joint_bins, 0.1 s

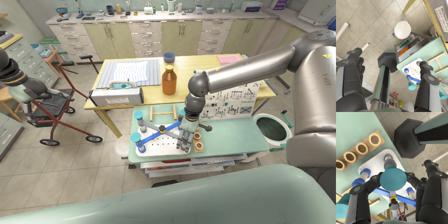R joints 103 37 -117 126 -67 4 30, 374 -155 195, -13 2 -99, -83 55 12, 29, tips 0 -24 143, 23 78 145, 0 23 146, -23 77 145. L joints 136 55 -136 95 -82 23 -107, 517 429 366, -1 0 -100, 65 -76 -1, 126, tips 0 76 145, 23 -74 147, 0 -74 147, -23 -74 147. Torso joints 844. Base. Camera 129 -11 762, 59 -10 -80, -16 -99 0

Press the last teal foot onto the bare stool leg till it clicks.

128 128 128 128 128 128 128 62 128 127 128 128 128 128 128 129 128 128 128 128 128 128 128 128 128 128 128 255 128 128 128 128 128 128 128 128 128 128 128 128 128 128 128 128
